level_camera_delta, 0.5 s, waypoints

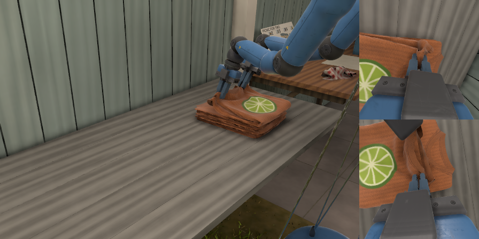R 293 521 1490, -44 81 -37, -73 -9 67, 8. L 178 521 1362, -32 95 -9, -72 -18 66, 13. Base. Camera 652, 0 42 91, 100 0 0

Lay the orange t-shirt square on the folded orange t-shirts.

R490522510496500495498 L488522510496500495494 B500500500
